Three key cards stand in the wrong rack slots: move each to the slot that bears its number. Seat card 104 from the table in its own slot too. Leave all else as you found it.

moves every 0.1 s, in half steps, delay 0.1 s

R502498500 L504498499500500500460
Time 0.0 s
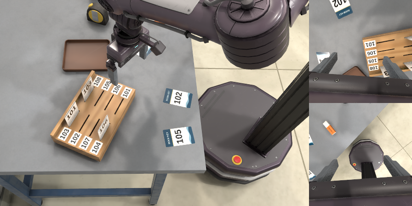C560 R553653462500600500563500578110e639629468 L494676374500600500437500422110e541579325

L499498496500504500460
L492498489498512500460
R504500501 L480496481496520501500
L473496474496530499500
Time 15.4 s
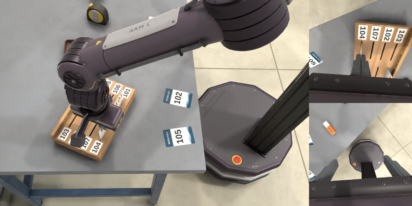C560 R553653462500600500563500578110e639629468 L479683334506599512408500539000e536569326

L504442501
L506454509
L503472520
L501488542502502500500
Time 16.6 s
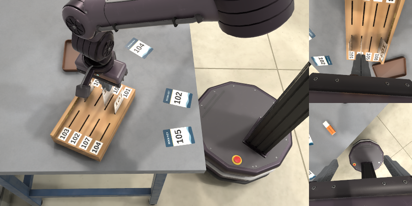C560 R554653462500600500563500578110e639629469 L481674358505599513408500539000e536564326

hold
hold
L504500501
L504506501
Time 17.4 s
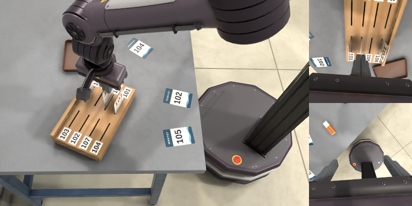C560 R553653462500600500563500578110e639629468 L481676358505599513408500539000e536567326

L504508501
L504508501
L504508499
L504508499
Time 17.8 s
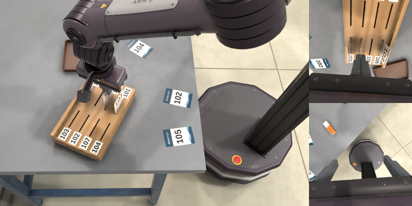C560 R553653462500600500563500578110e639629468 L480679358505599513408500539000e536570326

L504508499
L504508499
L504510501
L504510501
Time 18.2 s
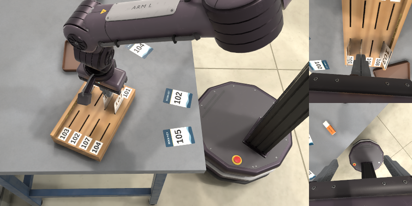C560 R553653462500600500563500578110e639629468 L480681358505599513408500539000e536572327

L504508499
L504508499
L504508499
L504506499
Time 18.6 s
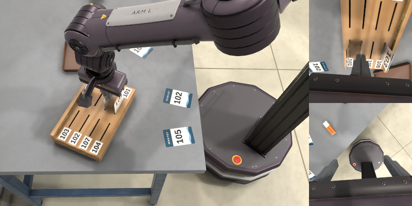C560 R553653462500600500563500578110e639629468 L480684358505599513408500539000e536575328

L504502499
hold
hold
L504498499
L504496499500498500520
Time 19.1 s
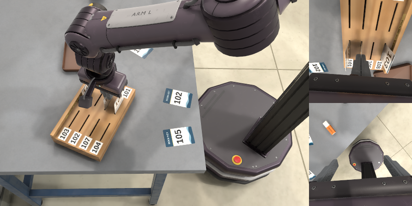C560 R554653462500600500563500578110e639629468 L480684358505599513408500539000e536576328

hold
hold
hold
hold
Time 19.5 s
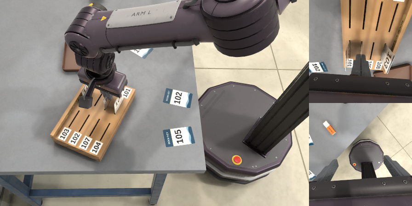C560 R553653462500600500563500578110e639629468 L480684358505599513408500538002e536575328

hold
hold
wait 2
L504486501
L504472501
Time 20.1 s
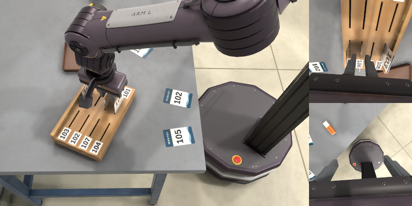C560 R553653462500600500563500578110e639629468 L480684358505599513408500538020e536575328

L500460500498502500500
L494458503496500501500
L481468509494500503500
L468482512490500504500
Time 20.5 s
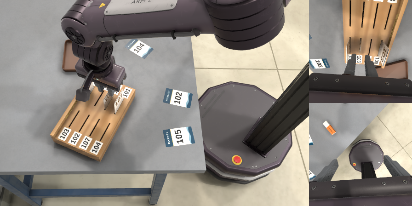C560 R553653462500600500563500578110e639629468 L479677358505599512408500538020e536570327

L455496520489500504500
L449504523487500506500
L459504519489500504500
L476500512492500503500
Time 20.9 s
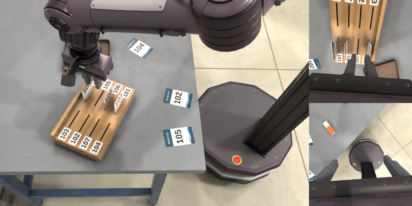C560 R553653462500600500563500578110e639629468 L469676362501600504408500538020e532580334

L493498505
L502498502
hold
hold
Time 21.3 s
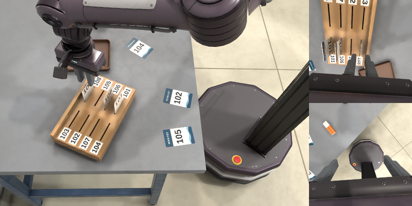C560 R553653462500600500563500578110e639629469 L466676364500600500408500538020e530582338

hold
hold
hold
L502498500
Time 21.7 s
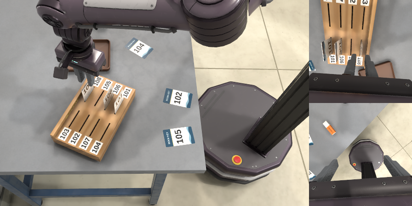C560 R553653462500600500563500578110e639629469 L466676364500600500408500538020e530582338

hold
hold
L504512501
L504528501
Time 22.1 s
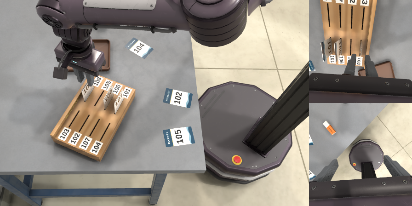C560 R553653462500600500563500578110e639629468 L465677364500600500408500538020e530583338

L504534499
L504530499
L502516500
L504504501
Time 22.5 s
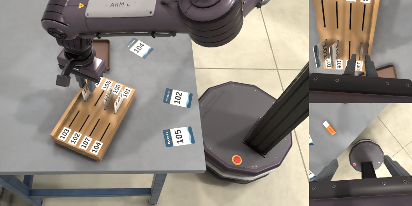C560 R553653462500600500563500578110e639629469 L466684364500600500408500538020e530586340

hold
L504496499498500500480
hold
hold
